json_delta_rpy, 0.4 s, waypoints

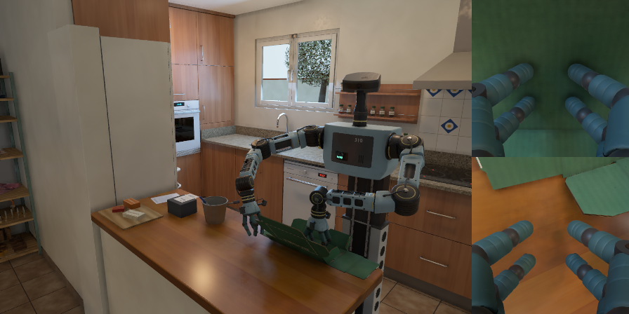R 536 -210 980, 7 37 -93, 20 91 37, 30, tips 19 -23 131, 19 23 131, -19 23 131, -19 -23 131. L 416 25 958, 0 0 -100, 0 100 0, 31, tips 19 24 131, 19 -23 131, -19 -22 131, -19 23 131. Base. Camera 1491 662 1627, -67 -70 -23, -72 69 -1

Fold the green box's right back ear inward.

{"right": {"position": {"x": 18.8, "y": 26.5, "z": -13.8}, "rotation": {"roll": 1.8, "pitch": -1.0, "yaw": -2.5}, "index": {"index_x": 0.0, "index_y": 0.1, "index_z": -0.1}, "middle": {"middle_x": 0.0, "middle_y": 0.1, "middle_z": -0.1}, "ring": {"ring_x": 0.0, "ring_y": 0.4, "ring_z": 0.6}}, "left": {"position": {"x": -0.9, "y": 0.5, "z": -5.9}, "rotation": {"roll": -0.1, "pitch": 0.0, "yaw": 0.0}, "thumb": {"thumb_x": 0.0, "thumb_y": -0.9, "thumb_z": -0.1}, "middle": {"middle_x": 0.0, "middle_y": -0.9, "middle_z": 0.2}, "ring": {"ring_x": 0.0, "ring_y": -0.5, "ring_z": 0.4}}, "base": {"forward": -0.1, "left": 0.1, "turn_left": 0.0}}
